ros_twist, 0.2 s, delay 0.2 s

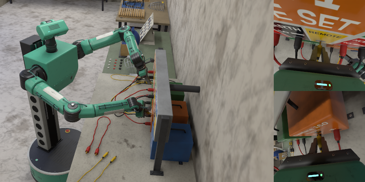R 769 93 109, 24 66 -71, 35 -74 -57, 14. L 699 246 257, 45 20 -87, 42 -91 0, 14. Base. Camera 1276 -1234 1287, -34 75 -58, 89 45 7

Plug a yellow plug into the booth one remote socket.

right_twist: {linear: {x: 0.005, y: 0.000, z: 0.000}, angular: {x: 0.00, y: 0.00, z: 0.00}}
right_gripper: {position: 0.000}
left_twist: {linear: {x: 0.002, y: 0.004, z: 0.001}, angular: {x: 0.00, y: 0.00, z: 0.00}}
left_gripper: {position: 0.000}
cmd_vel: {linear: {x: -0.002, y: 0.000}, angular: {z: 0.00}}
